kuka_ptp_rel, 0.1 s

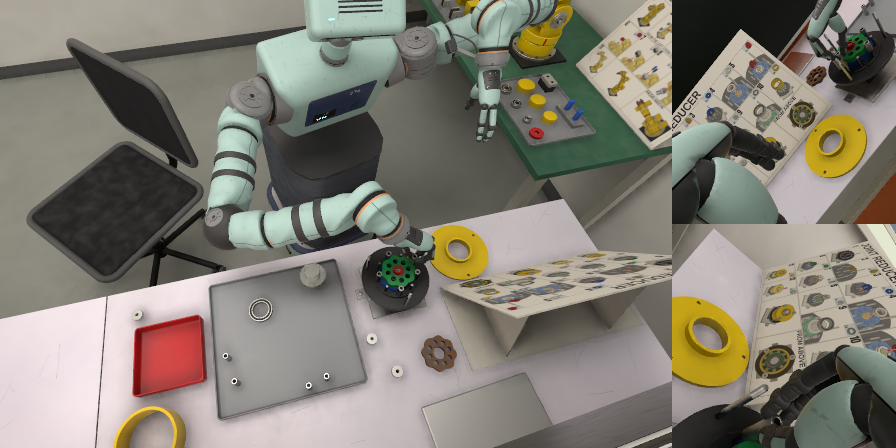R joints 93 53 -49 102 98 -81 40, 604 -42 123, 7 4 -100, 62 78 7, 3, tips 13 31 104, 20 46 105, 5 46 105. L joints 106 102 -39 139 133 -96 81, 419 210 241, 0 0 -100, -94 33 0, 81, tips 13 10 103, 18 -89 104, 3 -90 105. Torso joints 83. Base. Camera 827 -345 832, -45 23 -86, 45 90 1

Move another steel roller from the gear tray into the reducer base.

R: PTP_REL {A1 -0.47, A2 -0.09, A3 -0.08, A4 0.09, A5 -0.54, A6 0.36, A7 -0.16}
R: GRIP(0.0)
